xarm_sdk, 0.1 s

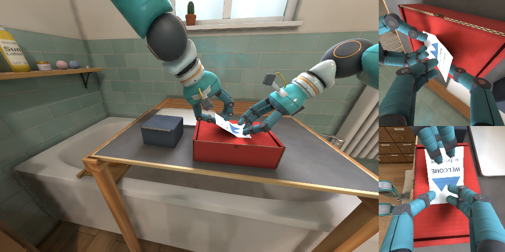R 537 -140 107, 11 66 -75, 99 -11 5, 20, tips 0 -20 146, 12 19 147, -12 16 145. L 549 -60 133, 35 -53 -77, 3 83 -55, 17, tips 0 19 145, 12 -15 147, -12 -15 146. Base. Head 4 27. Camera 198 6 280, 89 6 -46, 7 -100 0
right.set_servo_cartesian([537.5, -139.7, 107.2, 176.2, -41.5, 86.3])
right.set_gripper_position(137)
right.move_thumb(0.0, -20.4, 145.8)
right.move_index(11.5, 18.7, 146.9)
right.move_middle(-11.5, 15.5, 145.0)
left.set_servo_cartesian([548.6, -60.1, 133.2, -144.5, 18.0, -169.9])
left.set_gripper_position(114)
left.move_thumb(0.0, 19.2, 145.3)
left.move_index(11.5, -14.8, 147.0)
left.move_middle(-11.5, -14.7, 146.4)
base.move(0.0, 0.0, 0.0)
head.move(3.9, 27.3)

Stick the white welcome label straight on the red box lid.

right.set_servo_cartesian([536.7, -140.6, 99.4, 177.3, -41.0, 85.5])
right.set_gripper_position(159)
right.move_thumb(0.0, -20.3, 145.8)
right.move_index(11.5, 18.6, 146.9)
right.move_middle(-11.5, 22.5, 149.0)
left.set_servo_cartesian([551.1, -51.2, 134.8, -149.6, 19.4, -171.6])
left.move_thumb(0.0, 19.6, 144.8)
left.move_index(11.5, -15.0, 146.9)
left.move_middle(-11.5, -14.3, 146.3)
base.move(0.0, 0.2, 0.0)
